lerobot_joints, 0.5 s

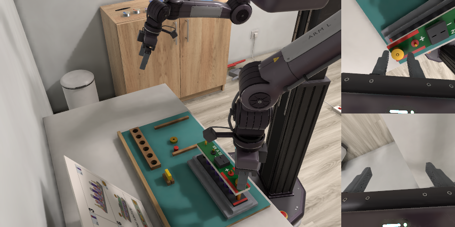R joints -1 9 -6 105 -34 -79 43, 498 -180 153, 37 0 -93, 0 100 0, 110. L joints 9 96 -53 111 -46 -9 -92, 275 456 127, 0 0 -100, -28 -96 0, 37. Torso joints 872. Base. Camera 487 922 717, -7 -79 -61, -99 11 -3
{"right_j1.pos": -1.4, "right_j2.pos": 9.1, "right_j3.pos": -6.2, "right_j4.pos": 105.4, "right_j5.pos": -33.6, "right_j6.pos": -79.1, "right_j7.pos": 42.7, "right_grip.pos": 100, "left_j1.pos": 8.8, "left_j2.pos": 96.0, "left_j3.pos": -53.2, "left_j4.pos": 110.9, "left_j5.pos": -46.1, "left_j6.pos": -8.7, "left_j7.pos": -92.3, "left_grip.pos": 33, "t1.pos": 872.2, "forward.pos": 0.0, "left.pos": 0.0, "turn_left.pos": 0.0}

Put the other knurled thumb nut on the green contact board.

{"right_j1.pos": -1.4, "right_j2.pos": 9.1, "right_j3.pos": -6.2, "right_j4.pos": 105.4, "right_j5.pos": -33.6, "right_j6.pos": -79.2, "right_j7.pos": 42.7, "right_grip.pos": 100, "left_j1.pos": 14.8, "left_j2.pos": 84.0, "left_j3.pos": -46.1, "left_j4.pos": 115.0, "left_j5.pos": -63.4, "left_j6.pos": -17.9, "left_j7.pos": -59.1, "left_grip.pos": 33, "t1.pos": 872.2, "forward.pos": 0.1, "left.pos": 0.0, "turn_left.pos": 0.0}
